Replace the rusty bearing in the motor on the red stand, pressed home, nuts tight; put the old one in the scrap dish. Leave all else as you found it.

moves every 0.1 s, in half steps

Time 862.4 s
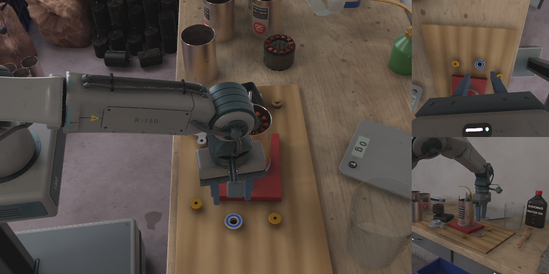C550 R502697375500600500401500487046e417613363

R499592498499528498500
R500562500499518498500
R498530501500508500500
R500510500
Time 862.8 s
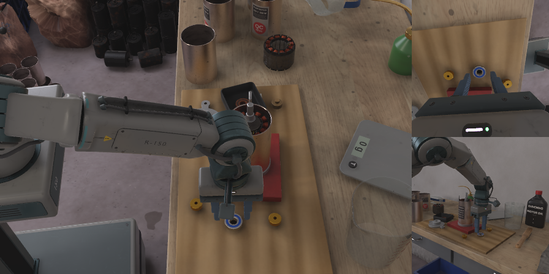C550 R501709375500600500400500499046e421617361

hold
hold
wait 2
R502514499
R504528499
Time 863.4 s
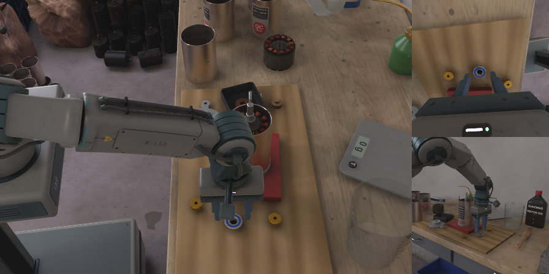C550 R502710375500600500400500498046e421618361

R504534499
R501528498
R500516500
hold
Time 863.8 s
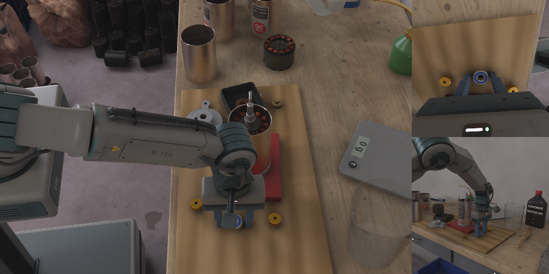C550 R502716375500600500400500498046e423620360

hold
hold
R499500498500500500460
R500500500500500500460
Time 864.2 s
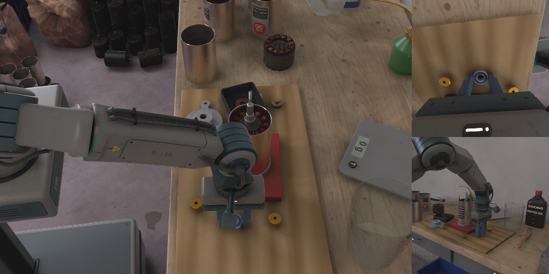C550 R502716375500600500400500498033e423620360

R500500500500500500466
hold
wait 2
R500474500500496500500
R500446500500490500500
